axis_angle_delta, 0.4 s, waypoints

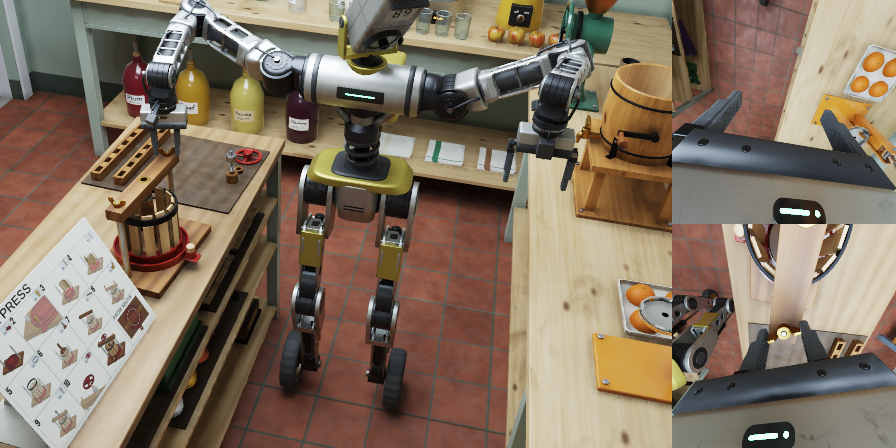R 219 -474 260, 0 -1 -100, 29 -96 1, 42. L 367 424 426, 0 0 -100, 0 100 0, 110. Base. Camera 1754 229 1273, -79 -13 -60, -20 98 5

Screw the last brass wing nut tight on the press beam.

right position: -0.1 0.0 0.0; rotation: 0.56 0.83 0.02 0.5; gripper: 5.6
left position: 0.0 0.0 0.0
base: 0.0 0.0 0.0
